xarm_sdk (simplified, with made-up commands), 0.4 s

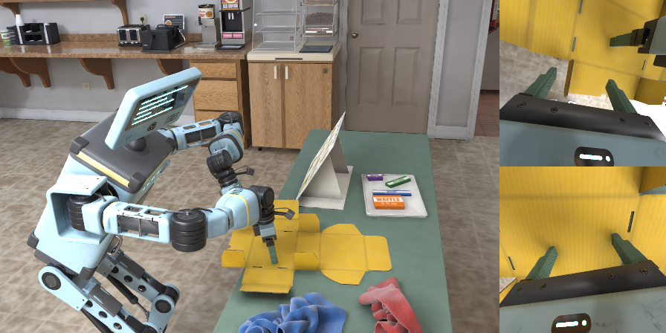R 588 -29 16, 15 4 -99, 27 -96 0, 99. L 468 97 76, 40 -16 -90, 4 -98 20, 91. Base. Camera 837 -1436 952, -20 89 -40, 98 19 -5
right.set_servo_cartesian([587.9, -29.5, 16.1, 179.9, -9.1, 15.8])
right.set_gripper_position(769)
left.set_servo_cartesian([468.1, 96.5, 76.3, 167.8, -22.8, 7.3])
left.set_gripper_position(701)
base.move(0.0, 0.0, 0.0)

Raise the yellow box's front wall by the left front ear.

right.set_servo_cartesian([585.9, -27.6, 6.1, 179.8, -8.6, 15.7])
right.set_gripper_position(773)
left.set_servo_cartesian([463.4, 114.1, 45.7, 179.3, -46.7, 3.8])
left.set_gripper_position(769)
base.move(0.0, 0.1, 0.0)
